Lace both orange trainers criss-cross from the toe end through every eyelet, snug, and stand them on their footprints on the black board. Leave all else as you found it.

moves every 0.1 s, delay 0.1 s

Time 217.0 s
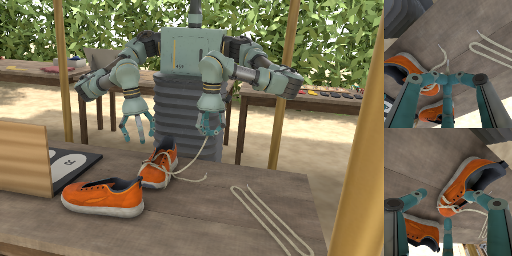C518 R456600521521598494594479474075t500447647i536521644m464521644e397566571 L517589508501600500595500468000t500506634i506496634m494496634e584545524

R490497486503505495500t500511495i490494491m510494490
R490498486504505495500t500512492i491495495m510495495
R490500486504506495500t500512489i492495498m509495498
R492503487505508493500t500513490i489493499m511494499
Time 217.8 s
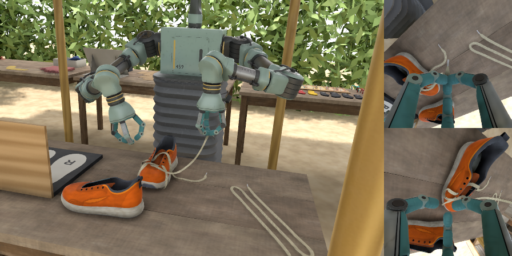C518 R450602512536593501584468456024t500474632i514509633m485508633e397567571 L517589508501600500595500468000t500506634i506496634m494496634e584545524

R496510488508512489500t500505500i499499500
R496510489508512489500t500507500
R495510488508511489500
R495510488508511489500t500505500
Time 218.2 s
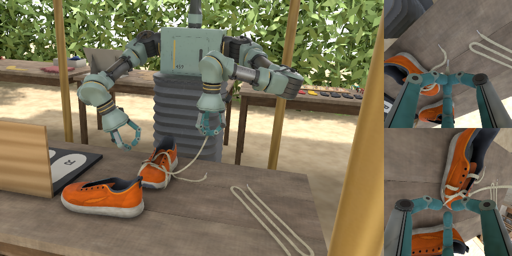C518 R449605508549587504572462442017t500481633i513507633m486507633e399570571 L517589508501600500595500468000t500506634i506496634m494496634e584545524

R496510488508511489500t500501499i497499498m503499498
R496511489508512489500t500502500i499500500m501500500e513507496
R496511489507512489500
R496511489508512488500i501500501
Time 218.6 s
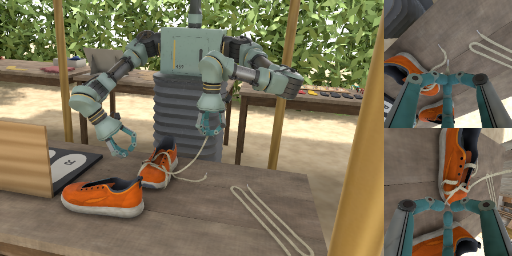C518 R448609503561579504558459429013t500484632i512507632m488507632e402571570 L517589508501600500595500468000t500506634i506496634m494496634e584545524

R496510489508511489500i501500500
R496509489508511489500
R498509490507510490500
R501508494504508493500
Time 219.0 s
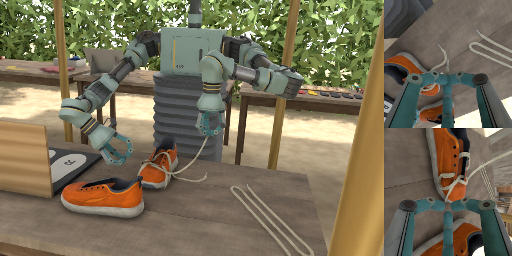C518 R447613499572570503542460419014t500485633i513507633m488507632e405573569 L517589508501600500595500468000t500506634i506496634m494496634e584545524

R504507498
R507505500
R507505501
R508505501
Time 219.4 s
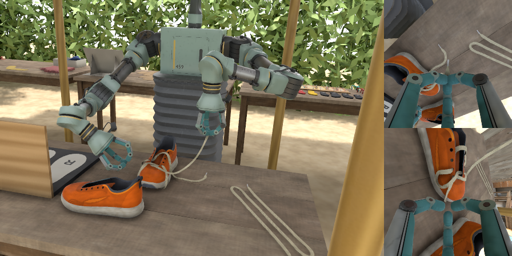C518 R448615497575566501536460416014t500485633i513507633m488507632e407574568 L517589508501600500595500468000t500506634i506496634m494496634e584545524

R508506502
R508505502
R508505502
R508505502
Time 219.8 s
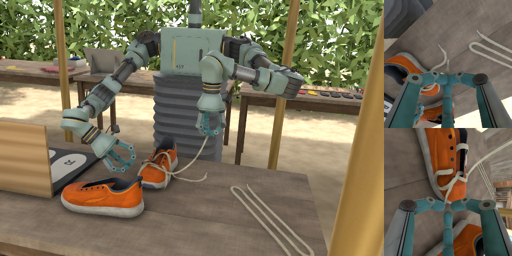C518 R450618497575566500536460416014t500485633i513507633m488507632e409575568 L517589508501600500595500468000t500506634i506496634m494496634e584545524

R507505502
R505503502
hold
hold
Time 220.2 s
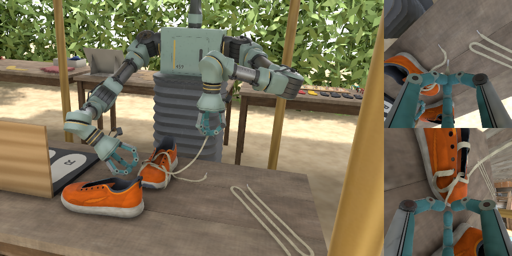C518 R453620498575566500536460416014t500485633i513507633m488507632e411576568 L517589508501600500595500468000t500506634i506496634m494496634e584545524

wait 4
R500497502
hold
hold
hold
R504502502
R509506502
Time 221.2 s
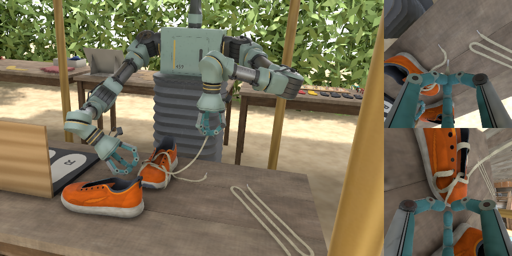C518 R453620498575566500536460416014t500485633i513507633m488507632e410576568 L517589508501600500595500468000t500506634i506496634m494496634e584545524

R512509502
R513509502
R511507502
R510506502
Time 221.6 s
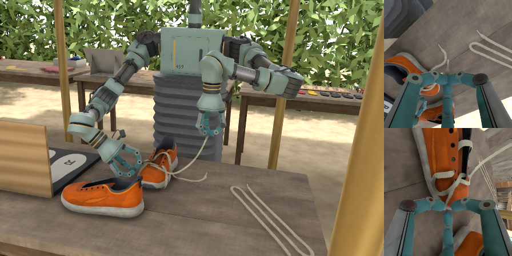C518 R456622498575566500536460416014t500485633i513507633m488507632e413578568 L517589508501600500595500468000t500506634i506496634m494496634e584545524

R507505502
R506504502
R504502502
hold
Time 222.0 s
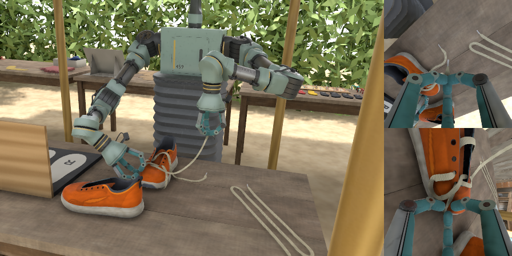C518 R458625498575566500536460416013t500485633i513507632m488507632e414579568 L517589508501600500595500468000t500506634i506496634m494496634e584545524

hold
R502500502
Ri501501502
Rt500504500i498499501m503498500
Ri497498501m504497500
Rt500504500m504497500
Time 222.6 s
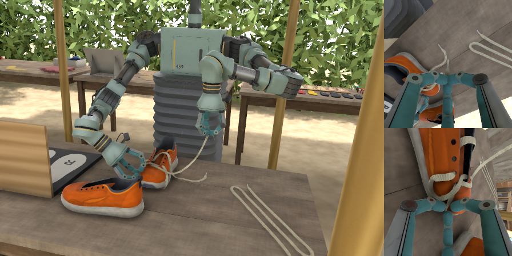C518 R459625498575566500536460416010t500487632i511507631m489507633e415579568 L517589508501600500595500468000t500506634i506496634m494496634e584545524

Rt500504500i497498501m504498500
Rt500504501i497498502m505498500
Rt500504501m505498500
Rt500504500i497498501m505497499
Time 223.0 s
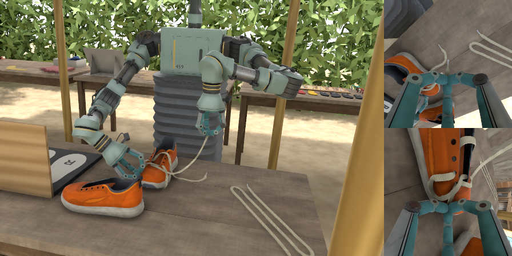C518 R459625498575566500536460416000t500492632i508504632m493504633e415579568 L517589508501600500595500468000t500506634i506496634m494496634e584545524

Rt500505500i496498501m506497499
Rt500501499i496497500m502499498
Rt500503498i497498498m505497496
Rt500506496i494496495m509495493
Rt500507496i493496495
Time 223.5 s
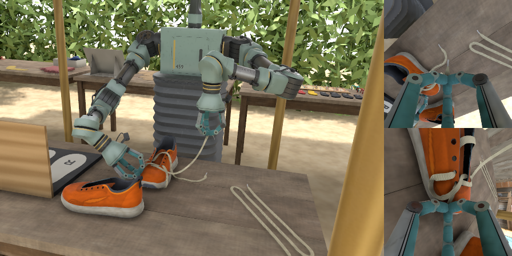C518 R459625498575566500536460416000t500494634i507505633m494504635e415579568 L517589508501600500595500468000t500506634i506496634m494496634e584545524

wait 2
R500498501
R498497500m509494493
R496495499
R495493498
R494493498t500505496i495496496m507495494
